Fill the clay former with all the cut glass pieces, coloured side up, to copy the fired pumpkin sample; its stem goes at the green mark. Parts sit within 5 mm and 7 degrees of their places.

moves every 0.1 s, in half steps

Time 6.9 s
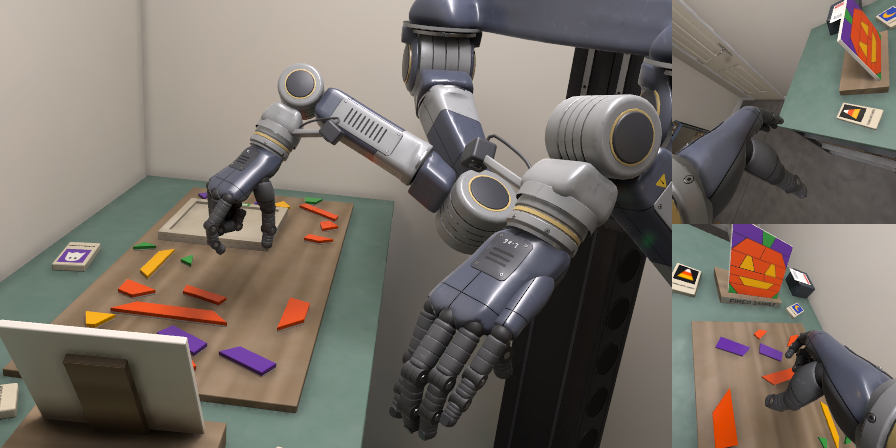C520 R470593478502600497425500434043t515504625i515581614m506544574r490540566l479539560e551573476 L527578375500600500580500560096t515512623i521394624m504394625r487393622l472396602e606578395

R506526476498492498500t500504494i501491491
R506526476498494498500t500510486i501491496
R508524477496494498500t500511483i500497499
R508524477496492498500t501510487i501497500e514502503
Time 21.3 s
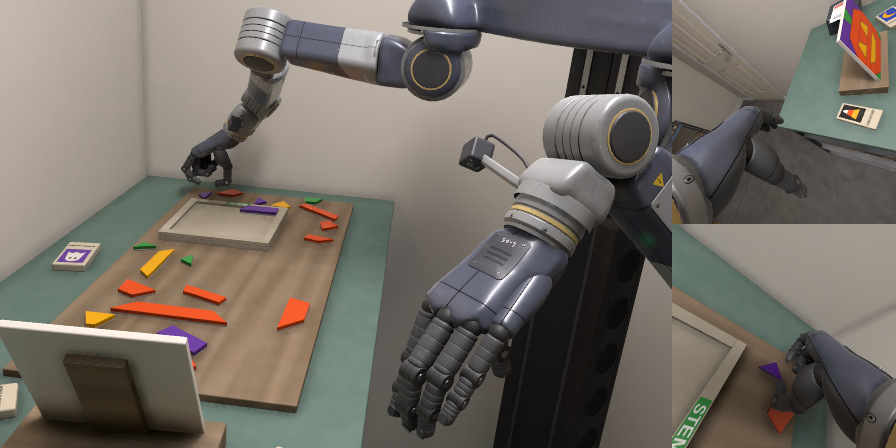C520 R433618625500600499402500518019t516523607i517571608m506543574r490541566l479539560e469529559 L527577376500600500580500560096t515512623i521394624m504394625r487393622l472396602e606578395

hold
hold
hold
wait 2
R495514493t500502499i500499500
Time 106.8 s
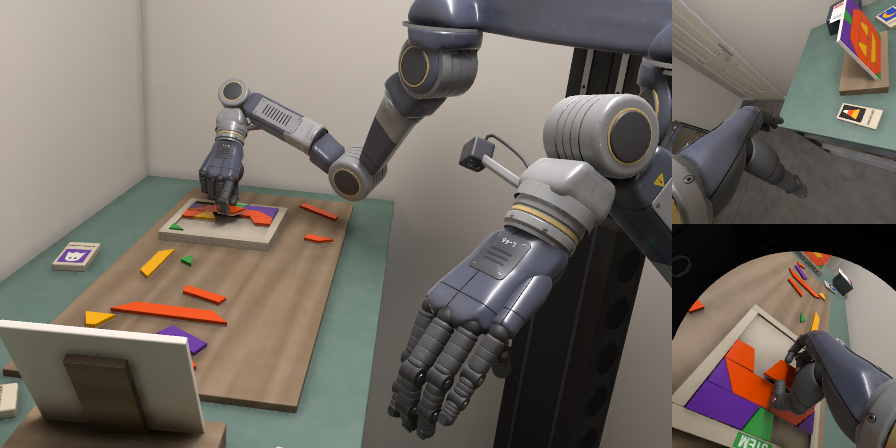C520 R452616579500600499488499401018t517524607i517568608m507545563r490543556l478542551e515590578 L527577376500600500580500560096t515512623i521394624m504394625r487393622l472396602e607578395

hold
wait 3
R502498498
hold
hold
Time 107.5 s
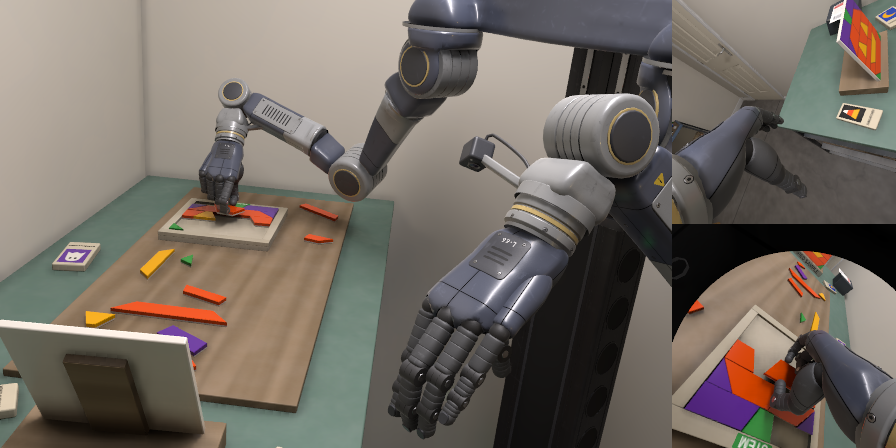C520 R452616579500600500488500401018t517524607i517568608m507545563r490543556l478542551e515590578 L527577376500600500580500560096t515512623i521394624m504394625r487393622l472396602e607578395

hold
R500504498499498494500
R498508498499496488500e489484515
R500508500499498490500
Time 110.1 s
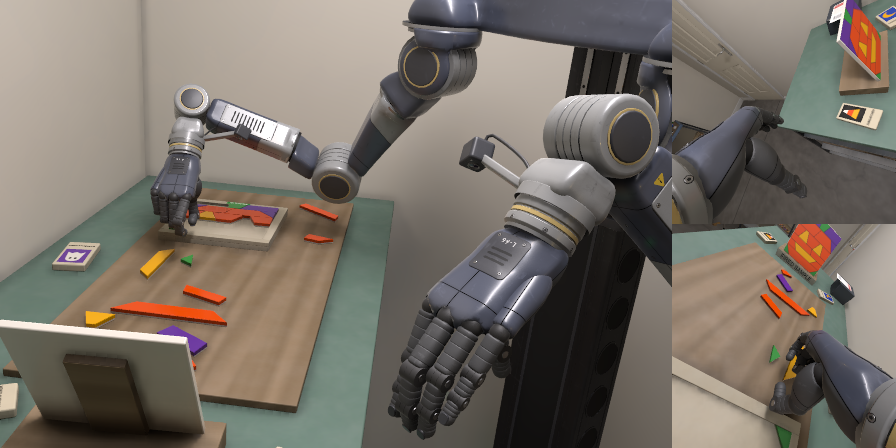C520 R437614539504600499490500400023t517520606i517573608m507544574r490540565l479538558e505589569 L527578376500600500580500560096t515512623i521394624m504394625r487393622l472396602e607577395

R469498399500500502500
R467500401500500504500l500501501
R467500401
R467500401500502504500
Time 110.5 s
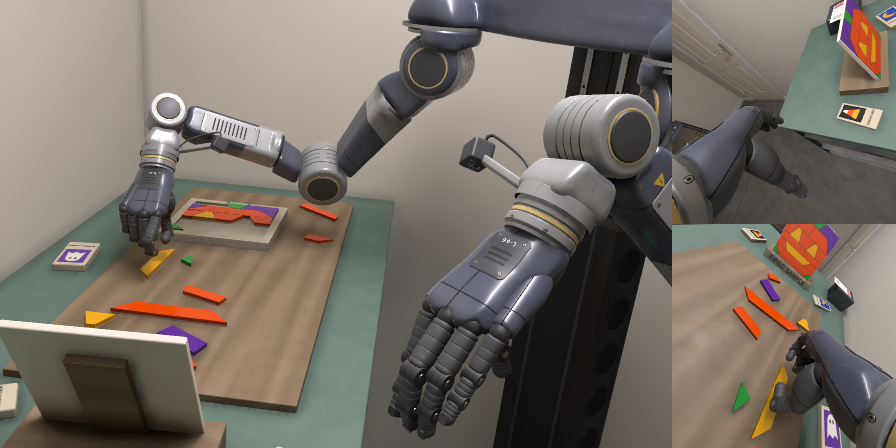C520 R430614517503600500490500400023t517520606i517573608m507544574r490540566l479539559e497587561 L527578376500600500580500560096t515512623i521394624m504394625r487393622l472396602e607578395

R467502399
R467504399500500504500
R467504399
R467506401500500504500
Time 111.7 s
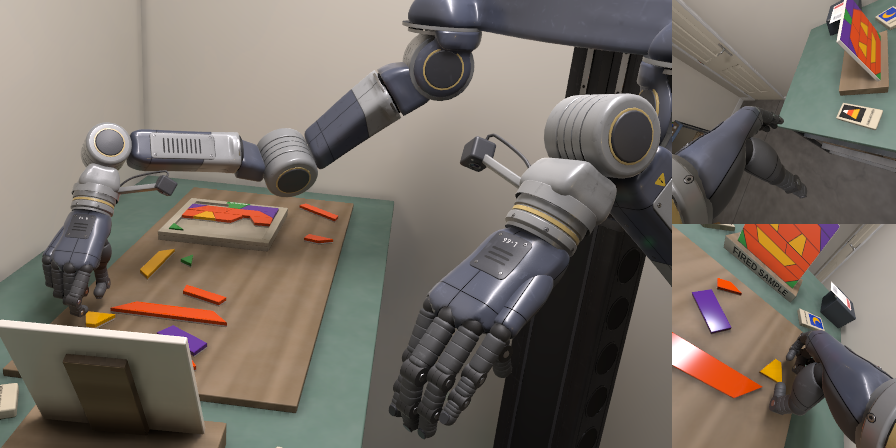C520 R416619475500600500490500400023t517520606i517573608m507544574r490540566l479539559e482577539 L527578376500600500580500560096t515512623i521394624m504394625r487393622l472396602e607578395

hold
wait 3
R502498504
hold
hold
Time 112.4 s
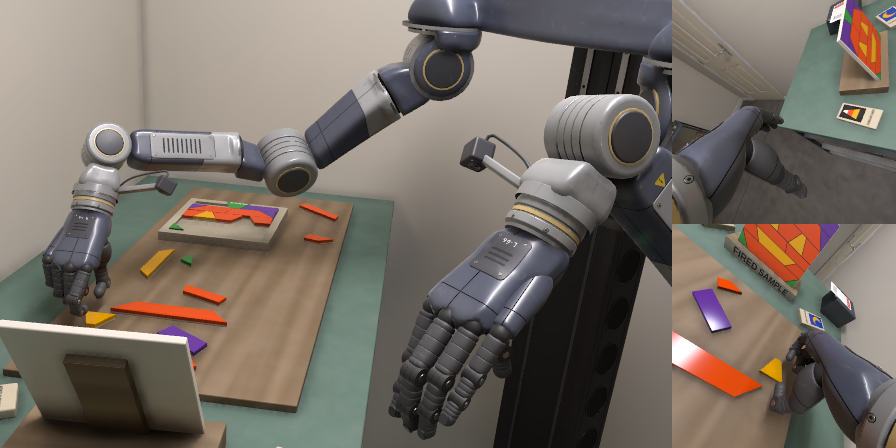C520 R416619476500600500490500400023t517520606i517573608m507544574r490540566l479539559e482577539 L527578376500600500580500560096t515512623i521394624m504394625r487393622l472396602e607578395

hold
R511508495
R517518491500502498500
R515522493
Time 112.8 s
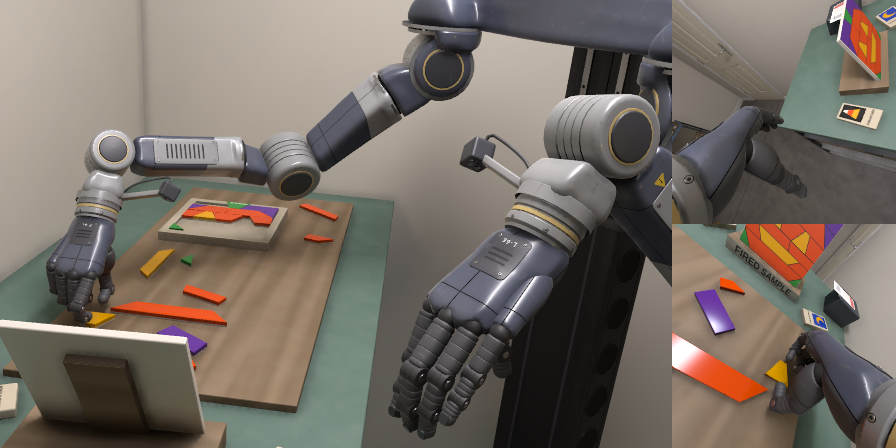C520 R418621475501600500489500401023t517520606i517573608m507544574r490540566l479539559e483579539 L527578376500600500580500560096t515512623i521394624m504394625r487393622l472396602e607578395

R508518497
R504512498
hold
hold
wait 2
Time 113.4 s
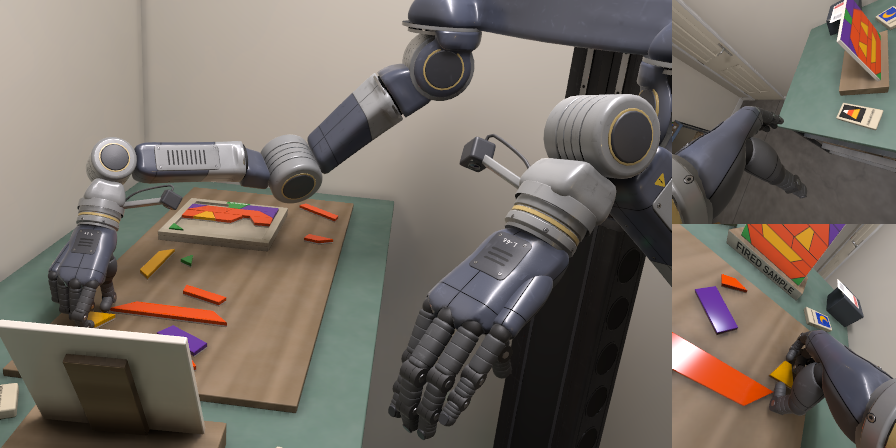C520 R419624474501600500489500401023t517520606i517573608m507544574r490540566l479539559e484580539 L527578376500600500580500560096t515512623i521394624m504394625r487393622l472396602e607578395

Rt500504500i500496500
Rt500505500i500495500
Ri501495500
Rt501503500i501495500
Rt500499500i500499500
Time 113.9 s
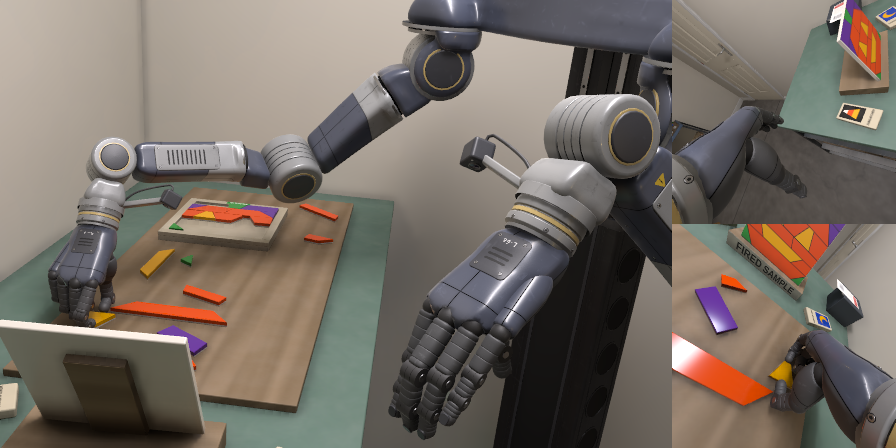C520 R419624474501600500489500401018t517524607i517569608m507544574r490540566l479539559e484580539 L527578376500600500580500560096t515512623i521394624m504394625r487393622l472396602e607578395

Rt500501499i500497498m500500499r500500499l500500499
Rt500504498i501495497m500500497r500500497l501500497
Rt500506498i501495498
Rt500506498i501493498m500500497r500500497
R504492502m500500497r500500497l501500497
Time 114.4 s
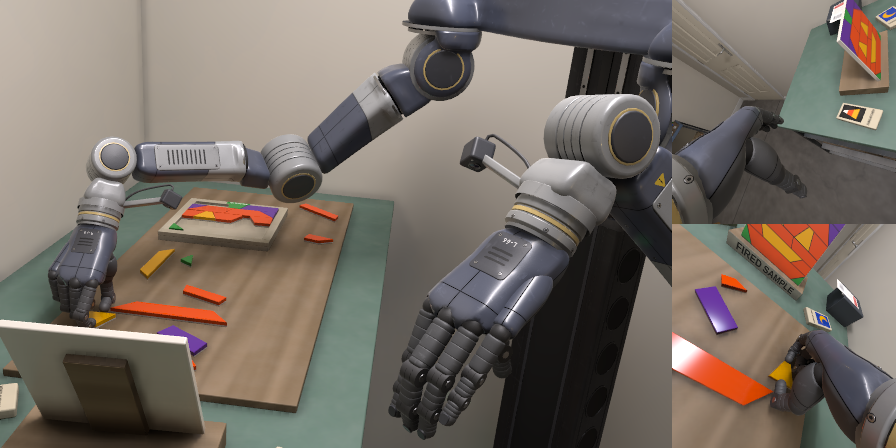C520 R419624474501600500489500401018t517524606i517569608m507544571r490540563l479539557e484580539 L527578376500600500580500560096t515512623i521394624m504394625r487393622l472396602e607578395

R502486500m500500497
R502474500m500500497r500500497
R504464504500504500500m500500497r500501497l500500498
R512466527500520500500
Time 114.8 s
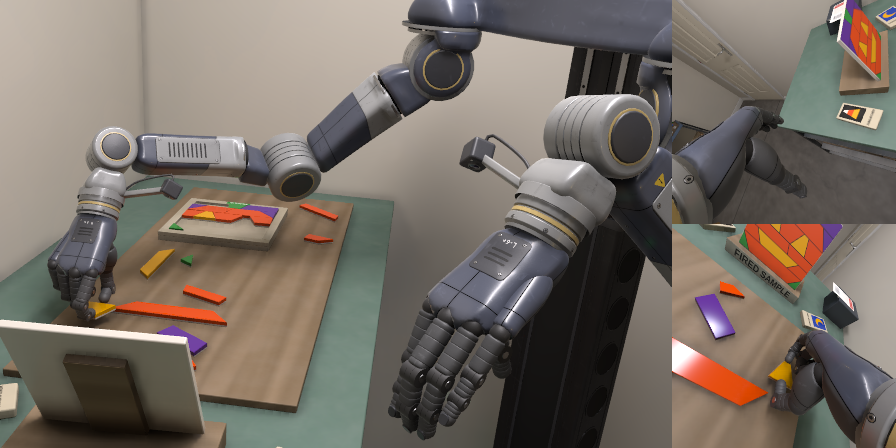C520 R419619474500600500488500401017t517524607i517569608m507544567r490540559l479539554e483579540 L527578376500600500580500560096t515512623i521394624m504394625r487393622l472396602e607578395

R522472550500540500500t500506498m500500497r500501498l500501498
R528480567500556500500e556552551
R531486573500564500500m500500497r499501498l500501499
R533490575500566500500
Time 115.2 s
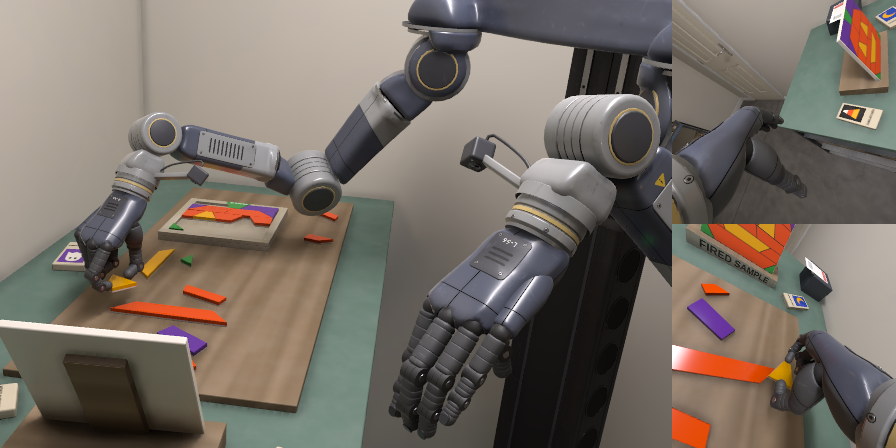C520 R424614488500600500452500413017t517524607i517568608m507544564r490541557l479540552e495590550 L527577376500600500580500560096t515512623i521394624m504394625r487393622l472396602e607578395

R531492577502568500500
R531494577502568498500m500501499r500501499l500501499
R531496577500568498500
R533498577500568498500
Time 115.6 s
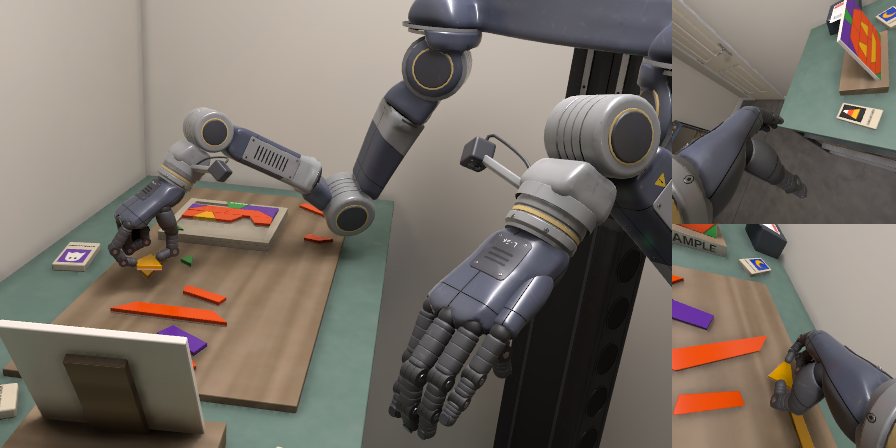C520 R430613504500600499415500448018t517524607i517568608m507545563r490542556l478541551e511599551 L527578376500600500580500560096t515512623i521394624m504394625r487393622l472396602e607578395

R533498579502566498500
R531498579502566500500
R531498577502568500500
R533500577502568498500
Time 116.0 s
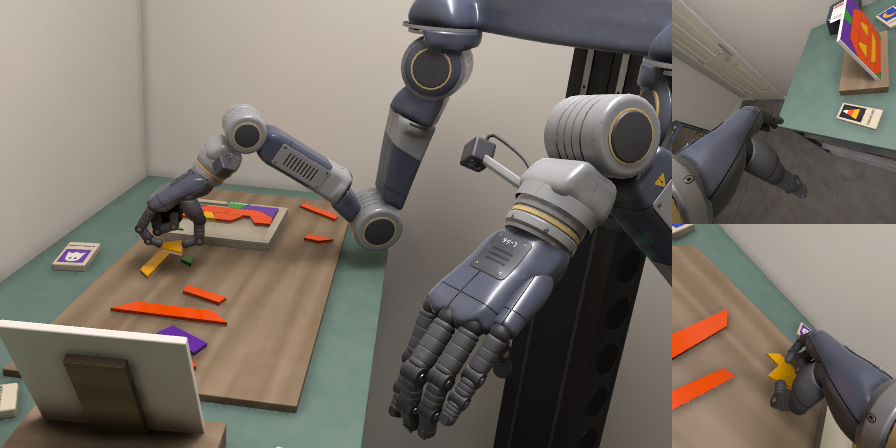C520 R437612521500600499400500497018t517524607i517568608m507545563r490542556l478541551e523604548 L527578376500600500580500560096t515512623i521394624m504394625r487393622l472396602e607578395

R533500577502568498500
R531502579502568498500
R531502577502566498500
R531502577502566498500
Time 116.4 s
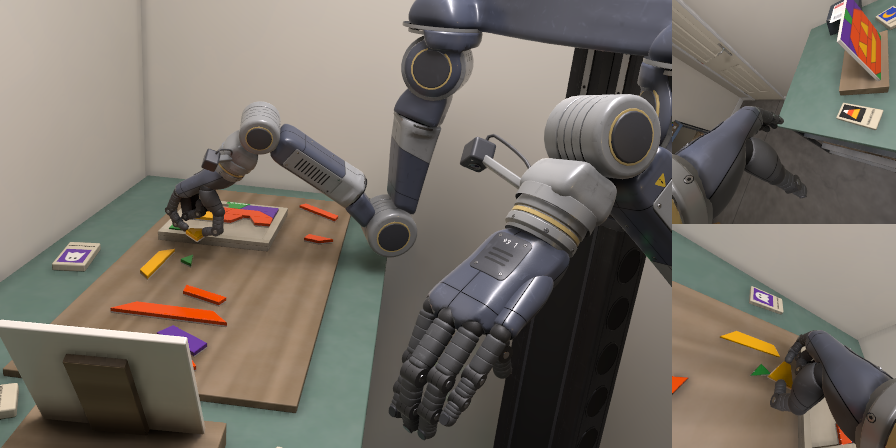C520 R444612538499600499411500546018t517524607i517568608m507545563r490542556l478541551e529606546 L527578376500600500580500560096t515512623i521394624m504394625r487393622l472396602e607578395

R533504577500568498500e499498506
R533504579500568498500
R531504579502566498500
R531504577502566496500
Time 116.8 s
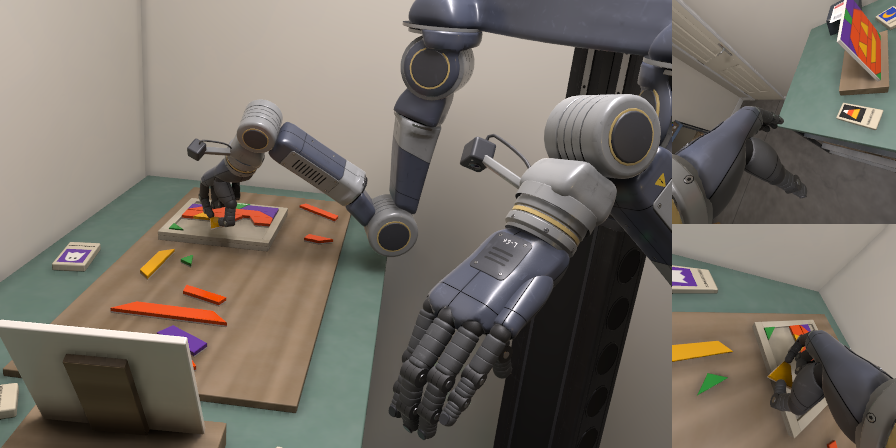C520 R450613555499600499445500584018t517524607i517568608m507545563r490542556l478541551e529606546 L527578376500600500580500560096t515512623i521394624m504394625r487393622l472396602e607578395

R531504577500568498500
R531506577500568498500
R531508575500564498500
R526512563500554500500
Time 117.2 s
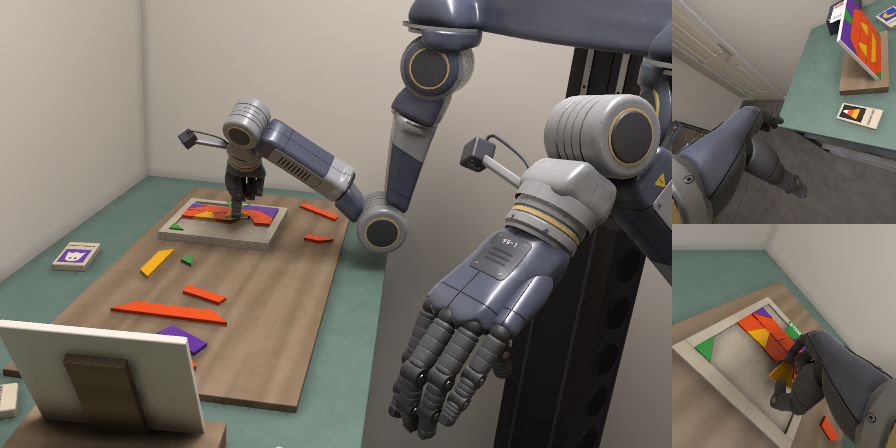C520 R457614572500600499493501600018t517524607i517568608m507545563r490542556l478541551e525605548 L527578376500600500580500560096t515512623i521394624m504394625r487393622l472396602e607578395

R520514546500540500500
R510508525502522498500
hold
R502498500
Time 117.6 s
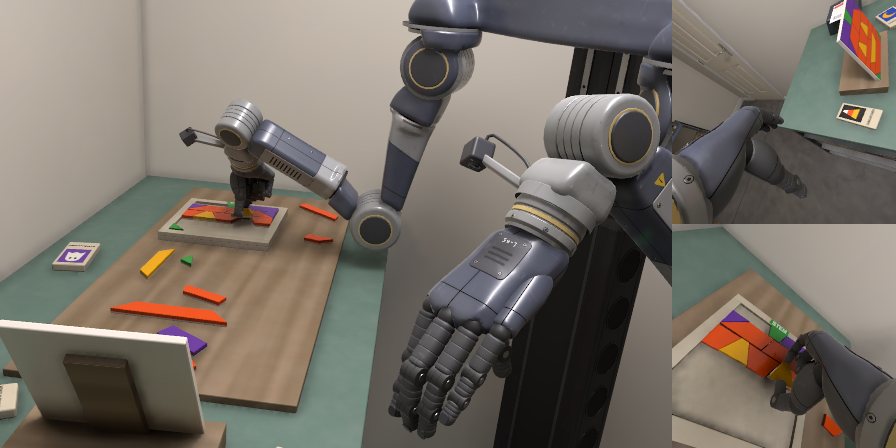C520 R459616578500600500513500599018t517524607i517568608m507545563r490542556l478541551e524604549 L527578376500600500580500560096t515512623i521394624m504394625r487393622l472396602e607578395

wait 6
R500500500
hold
hold
hold
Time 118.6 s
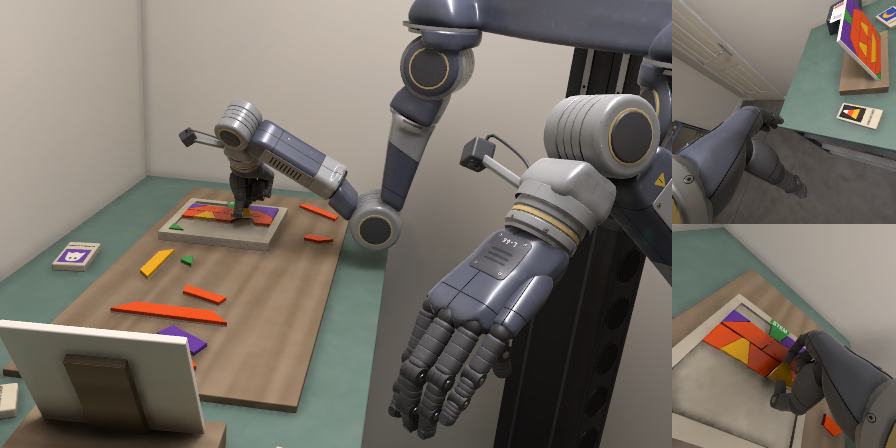C520 R459616578500600500512500599018t517524607i517568608m507545563r490542556l478541551e524604549 L527578376500600500580500560096t515512623i521394624m504394625r487393622l472396602e607578395

R502504500499500508500
R504508498501500516500
hold
R504502500499500506500
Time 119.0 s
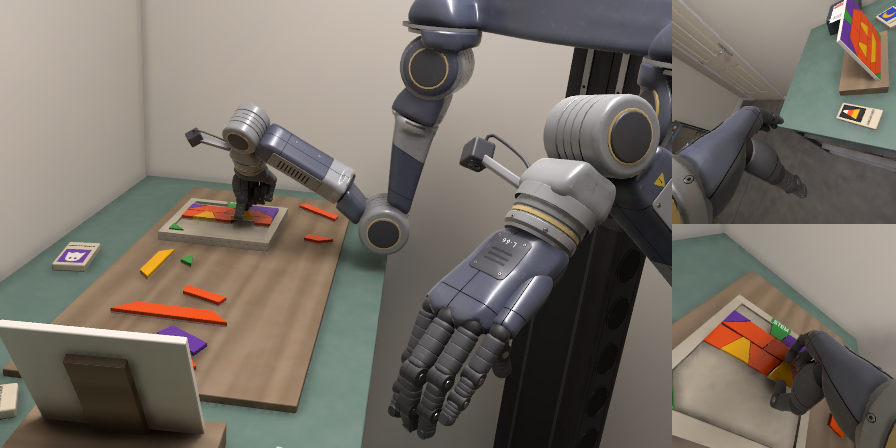C520 R459617578493600500512501599018t517524607i517568608m507545563r490542556l478541551e527605547 L527578376500600500580500560096t515512623i521394624m504394625r487393622l472396602e607578395

R502508502
R502514502
R501510506
R501504510
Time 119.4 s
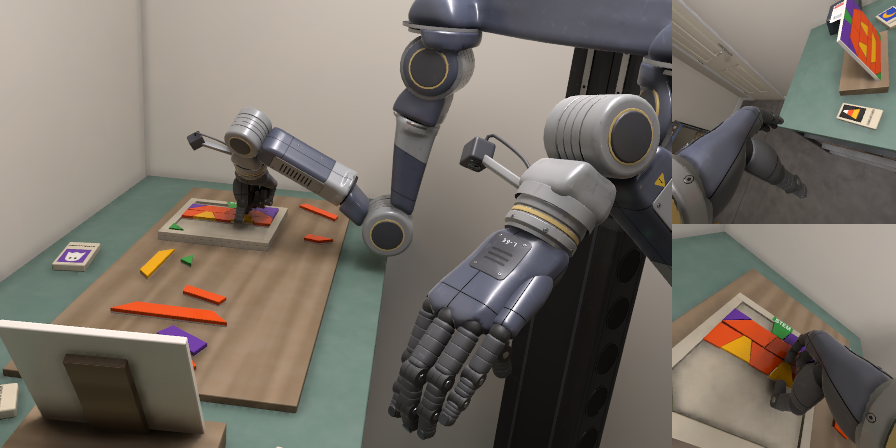C520 R459619578492600500512501599018t517524607i517568608m507545563r490542556l478541551e529605546 L527578376500600500580500560096t515512623i521394624m504394625r487393622l472396602e607578395

hold
hold
hold
R502498500t500503499i501497499
R502494500t501500500i500499500
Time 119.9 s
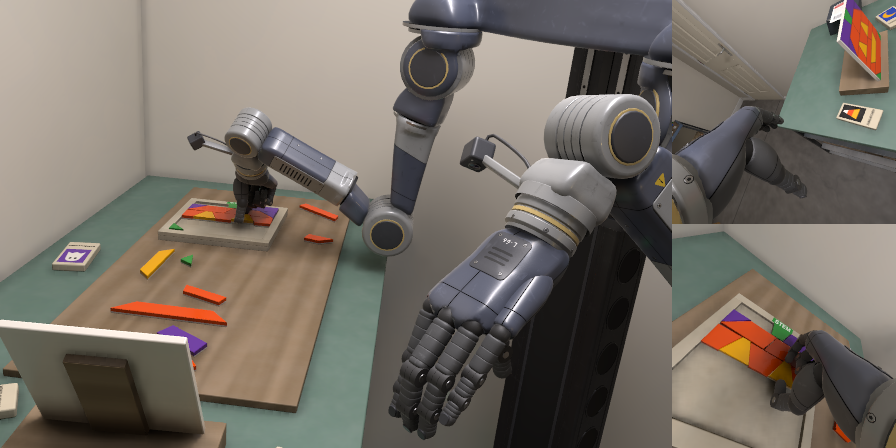C520 R459620579492600500512501599018t517524607i517568608m507545563r490542556l478541551e529605546 L527578376500600500580500560096t515512623i521394624m504394625r487393622l472396602e607578395

R502486502t500498500i500502500
R502480500t499497500i499503500
R501482486500502500500t499496500i499505500m500500501
R499488472500504498500t500498500m500499505r500498503l501498502
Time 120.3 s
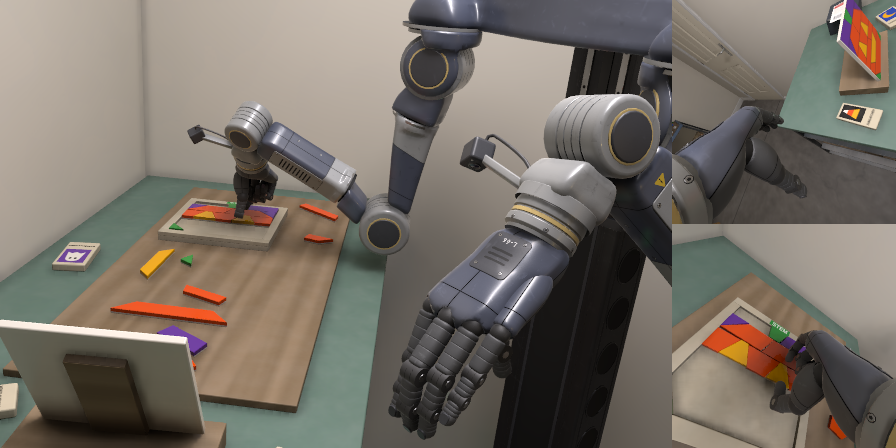C520 R459616578492600500513501599022t516521607i517571608m507545563r490542556l478541551e527605547 L527577376500600500580500560096t515512623i521394624m504394625r487393622l472396602e607578395

R497492466500506498500m500498507r500498506l500498505e485498491
R497492466m500498508e483500466
R497492464500504500500t500501499m500500506e485500444
R498496460500506500500i500499499m500501504r500500502l500501503e486498436
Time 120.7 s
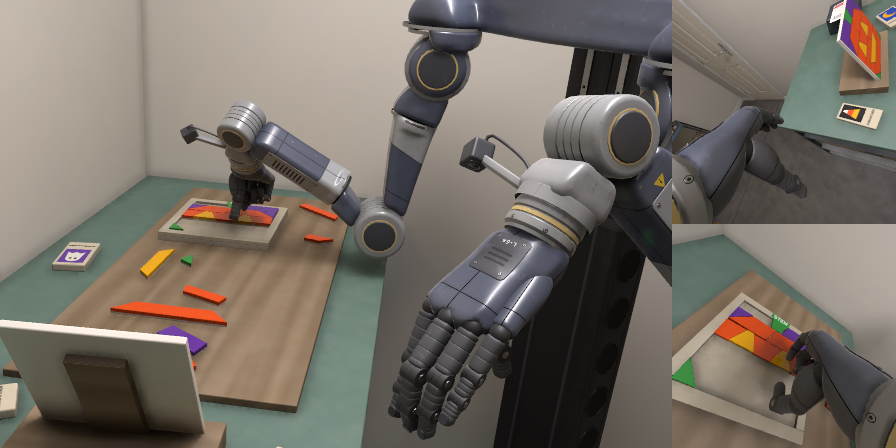C520 R458615570493600500516501599023t517520607i516573608m507543571r490540562l478539556e524605540 L527578376500600500580500560096t515512623i521394624m504394625r487393622l472396602e607578395

R498498458500506498500m500501503r500500502e488494437
R498498458500506498500r500500502l501500503e489492441
R496498453500506498500r500500502e490490439
R496498437498508498500r500500502e489484425
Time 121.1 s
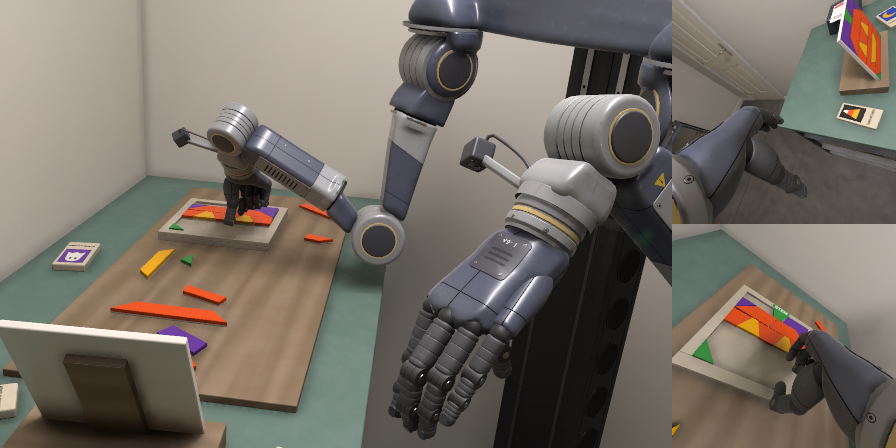C520 R458614560494600501521500598022t517521606i517573607m507544574r490540564l479539559e522603527 L527578376500600500580500560096t515512623i521394624m504394625r487393622l472396602e607578395

R493498419498510498500r500500502l500500501e490474409
R493498405498510498500e493466403
R493500397498512496500e497460405
R493500397500512496500e496454409
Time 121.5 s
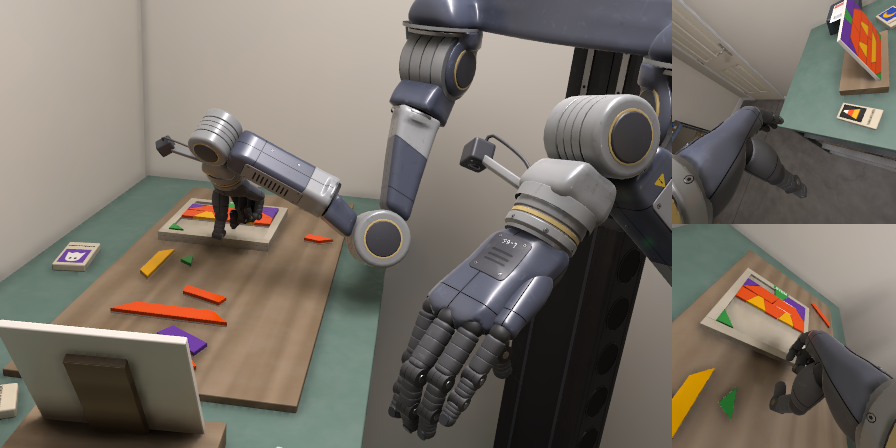C520 R456614540496600500529501596022t517521606i517573607m507544574r490540566l478539560e521597507 L527578375500600500580500560096t515512623i521394624m504394625r487393622l472396602e607578395

R491500397500512498500e498448415
R491502397498512498500e495446423
R491504399498512498500e492442431
R491508401498514498500e491442441
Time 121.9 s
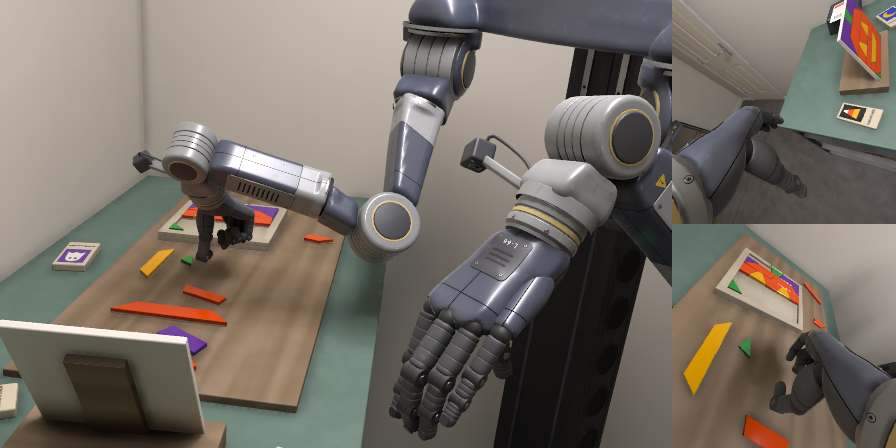C520 R455615517497600501538500593022t517521606i517573607m507544574r490540566l478539560e521585490 L527578375500600500580500560096t515512623i521394624m504394625r487393622l472396602e607578395

R491510401498514498500e487434445
R494514417498510498500e488438453
R496518437498506498500e489452467
R499516466498504500500e491472483
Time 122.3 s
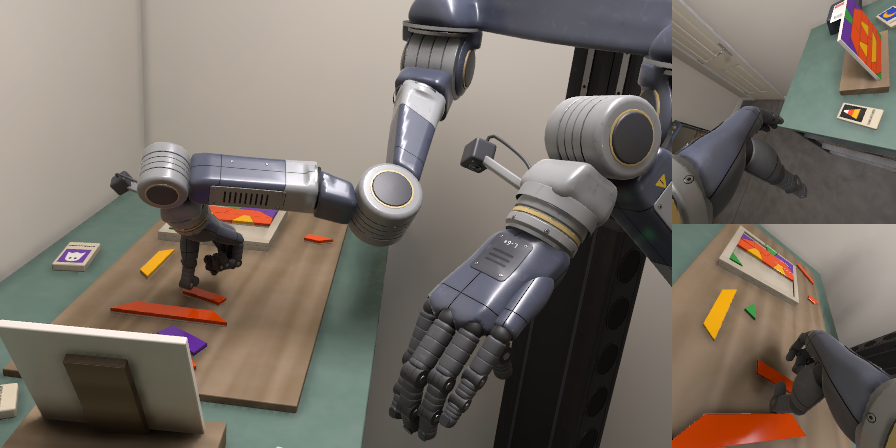C520 R453618498499600501545500589022t517521606i517573607m507544574r490540566l478539560e519573480 L527578375500600500580500560096t515512623i521394624m504394625r487393622l472396602e607578395

R501506490
R500500502
R500500504498500500500
hold
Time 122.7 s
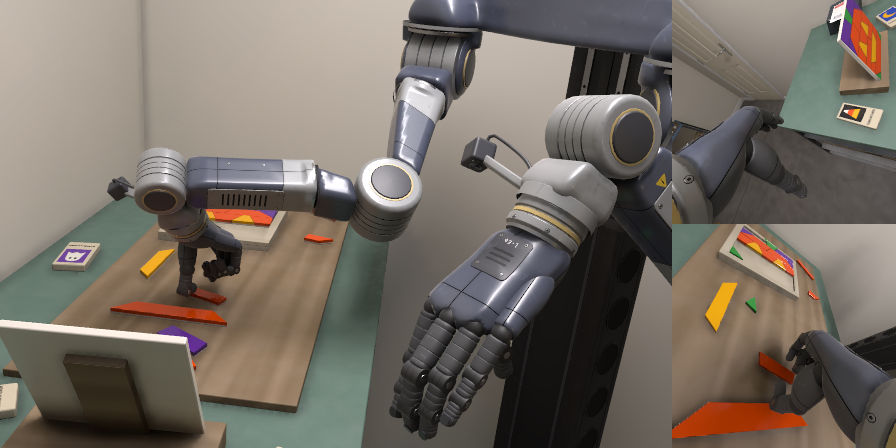C520 R453619497499600500546501589022t517521606i517573607m507544574r490540566l478539560e519571479 L527578376500600500580500560096t515512623i521394624m504394625r487393622l472396602e607578395

hold
hold
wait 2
R502500504
R501500506
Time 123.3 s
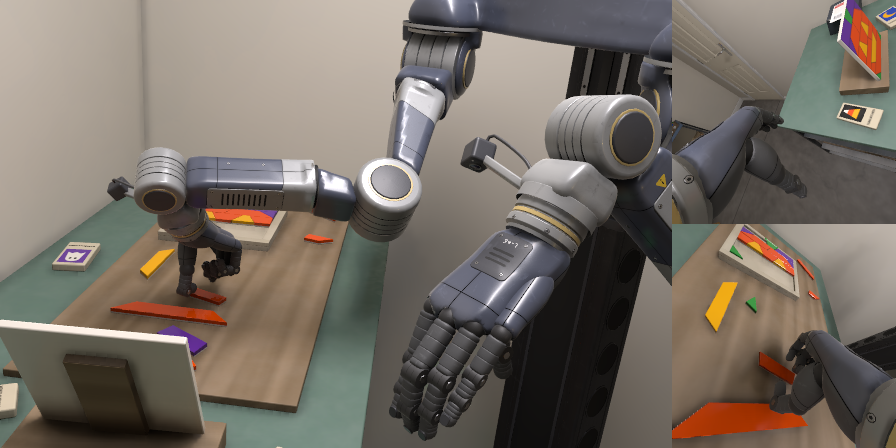C520 R453619497499600500546501589022t517521606i517573607m507544574r490540566l478539560e519572479 L527578375500600500580500560096t515512623i521394624m504394625r487393622l472396602e607577395

hold
hold
R495508512t500501500i500499500e492492497
R492518519t500505500i500495500e488488495
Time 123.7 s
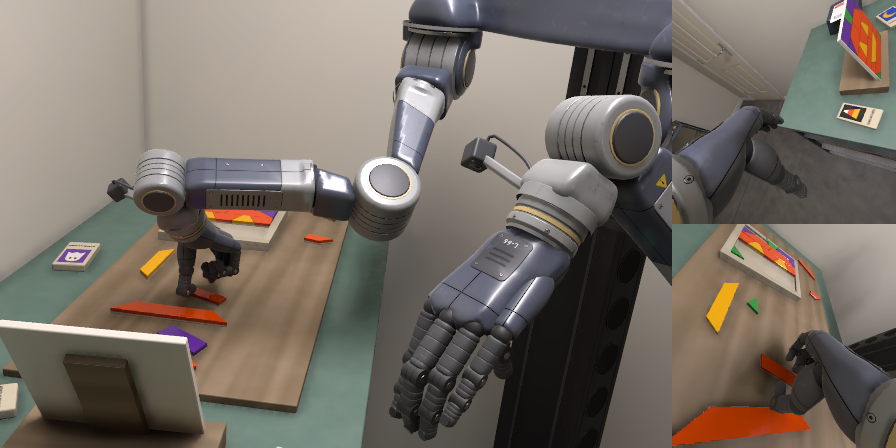C520 R452620498499600500546501589022t517521606i517572607m507544574r490540566l478539560e519571479 L527578375500600500580500560096t515512623i521394624m504394625r487393622l472396602e607578395

R495520516500500498500e490490497
R497518508i500495500e492494499
R500510504i500497500e496496500
Rt500501500
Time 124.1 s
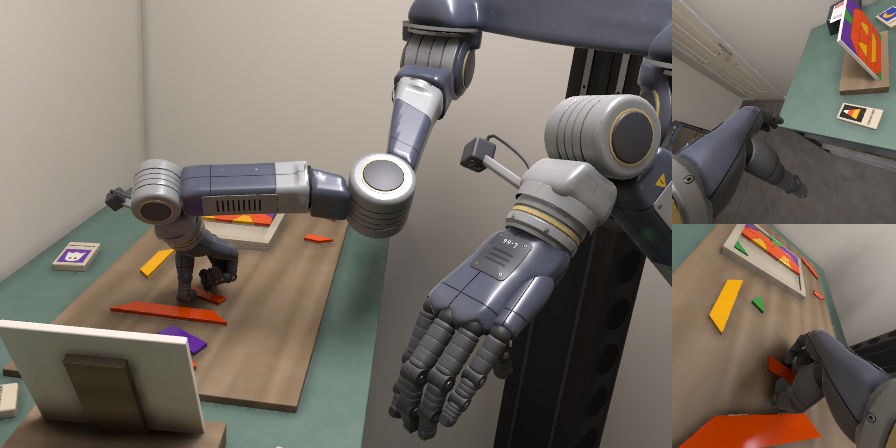C520 R452624500500600500546500589014t517526606i517567607m507544574r490540566l478539560e517570479 L527578375500600500580500560096t515512623i521394624m504394625r487393622l472396602e607578395

Rt500499500i500500501
Rt500501499i500497499m500500499r500500499l501500499
Rt501503500i501496500m499500500r500500501l501500500
Rt501504501i501495500r500500501
Rt501504501i501496501m500500501r500500501
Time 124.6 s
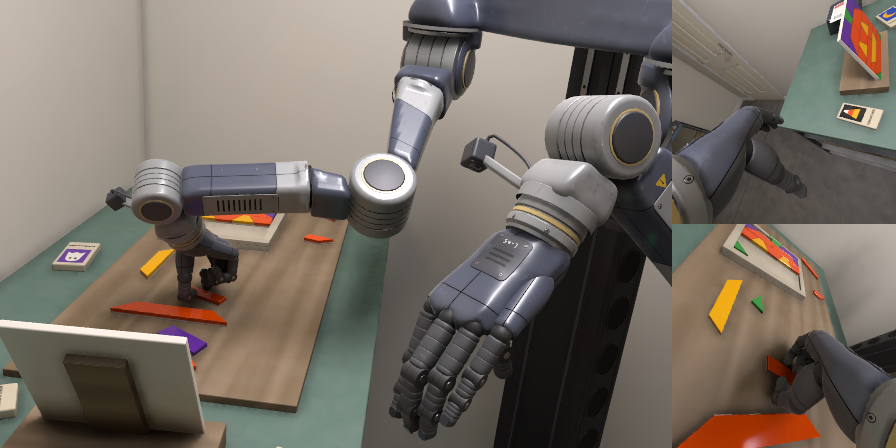C520 R452624500500600500546500589010t517528606i518563608m506544574r490540566l479539559e518570478 L527578375500600500580500560096t515512623i521394624m504394625r487393622l472396602e607578395

Rt500503500i500495500
Rt500503500i500495500
Rt500500499i500498499r500500499
Rt501503498i501497498m500500498r500500498l500500498
Rt500505497i501495496m500500497r500500497
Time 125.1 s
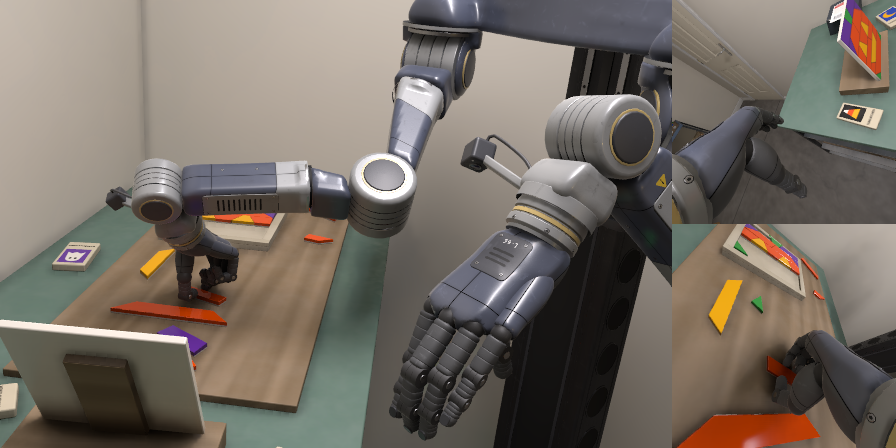C520 R452624500500600500546500589008t518530607i518561608m506544574r490540565l479539559e518570478 L527578375500600500580500560096t515512623i521394624m504394625r487393622l472396602e607578395

Rr500500497l500500497
R500494504i501494497m500500497r500500497
R500486504m500500497r500500497l501500498e497484492
R502474502m500500497r500500497l501501498e497472484
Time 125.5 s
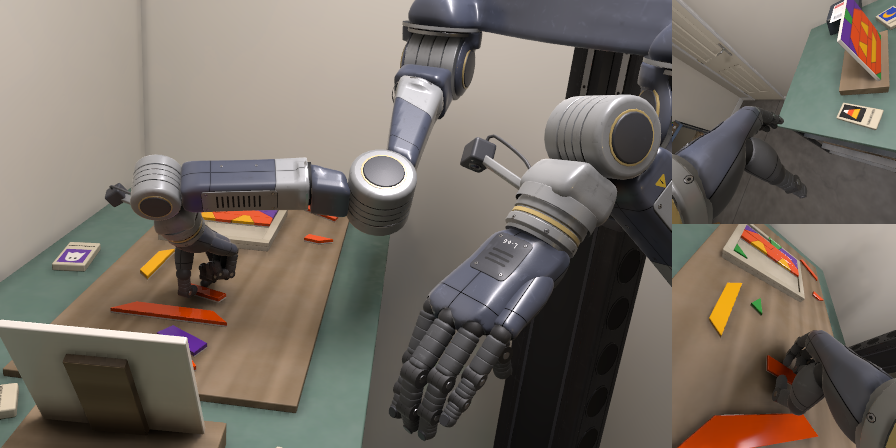C520 R452622500500600500546500589007t518531607i518561608m506544570r490540562l479540556e517568478 L527578375500600500580500560096t515512623i521394624m504394625r487393622l472396602e607578395

R503466506m500500497r500500497l501501498e500466480
R505462529500496500500e506472482
R509464555500492500500m500500497r500501497l500500498e511490491
R513472581500488500500e514512501
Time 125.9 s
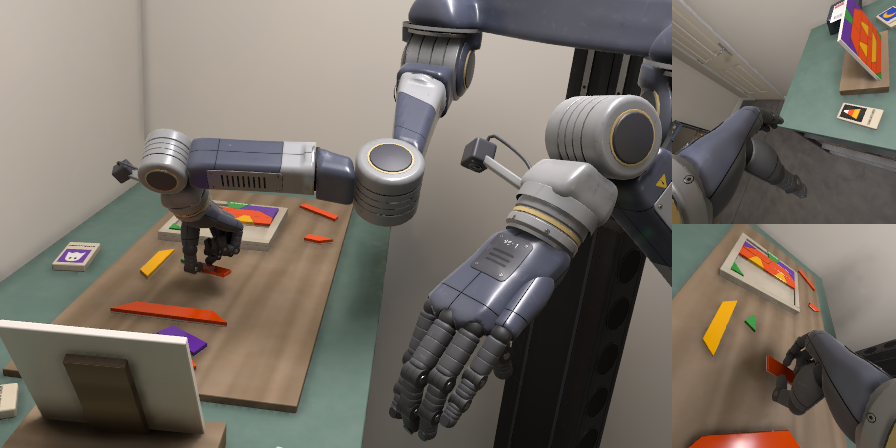C520 R453614508500600499542501591007t518531607i518561608m507544566r490540559l479540553e519563474 L527578375500600500580500560096t515512623i521394624m504394625r487393622l472396602e607578395

R515482600502486500500m500500497l500500498e511524509
R515488604502484500500e507526513
R515492604500484500500m500501498r499501499l500501499e503526514
R516496606500484500500e496526518
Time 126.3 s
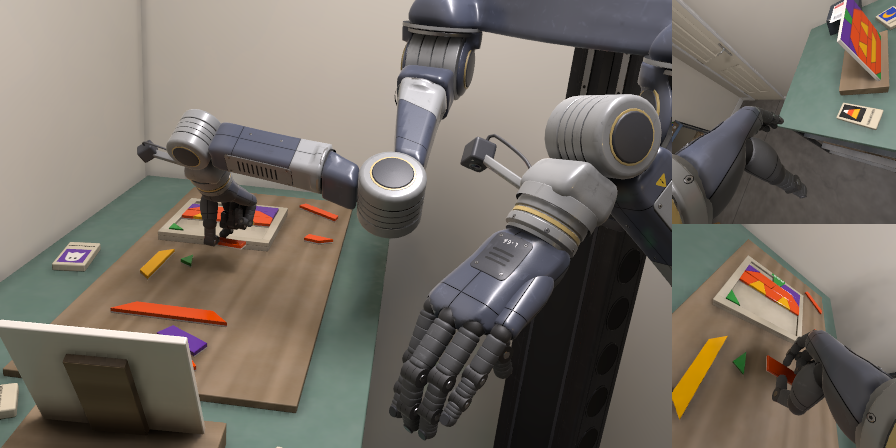C520 R456612530500600499531501595007t518531607i518561608m507544564r490541557l479541552e521569477 L527578375500600500580500560096t515512623i521394624m504394625r487393622l472396602e607578395

R517498604502484500500e492526519
R517500604502486500500m500501499r500501499l500501499e489536529
R517504604500486500500
R517506604500484500500
